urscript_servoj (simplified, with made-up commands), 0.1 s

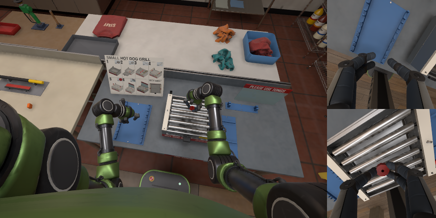R joints -9 12 88 32 -80 121, 555 -88 207, -2 -4 -100, -36 -93 4, 17, tips 0 -17 144, 12 18 146, -12 17 146. L joints 21 -13 115 43 -94 93, 414 260 212, 14 0 -99, 34 -94 5, 27, tips 0 22 146, 12 -21 147, -12 -21 147. Torso joints 829. Base. Camera 97 11 1016, 46 8 -88, 17 -99 0
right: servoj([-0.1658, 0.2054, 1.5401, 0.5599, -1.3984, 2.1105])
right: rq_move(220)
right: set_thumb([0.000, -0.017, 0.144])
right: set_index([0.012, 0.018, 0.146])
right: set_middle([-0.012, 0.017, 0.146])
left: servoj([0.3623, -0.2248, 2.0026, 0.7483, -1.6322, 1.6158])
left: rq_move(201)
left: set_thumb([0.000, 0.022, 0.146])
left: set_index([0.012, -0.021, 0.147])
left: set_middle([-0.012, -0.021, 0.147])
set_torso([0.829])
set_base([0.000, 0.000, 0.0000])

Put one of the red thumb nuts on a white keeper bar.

right: servoj([-0.3182, 0.2766, 1.4397, 0.5569, -1.3508, 2.1328])
right: rq_move(249)
right: set_thumb([0.000, 0.002, 0.136])
right: set_index([0.012, 0.002, 0.140])
right: set_middle([-0.012, 0.000, 0.140])
left: servoj([0.3630, -0.2246, 2.0022, 0.7492, -1.6325, 1.6153])
left: rq_move(202)
left: set_thumb([0.000, 0.023, 0.146])
left: set_index([0.012, -0.021, 0.146])
set_base([0.000, 0.000, 0.0001])
